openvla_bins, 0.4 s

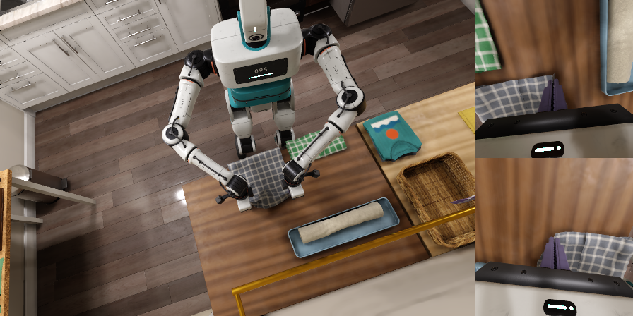R 40 206 1136, 16 42 89, -25 -86 45, 2. L 242 153 1126, 16 42 89, 25 86 -45, 2. Base. Camera 1976, -14 -34 -93

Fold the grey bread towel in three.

118 101 114 107 132 127 0 119 99 114 108 132 127 2 128 128 128
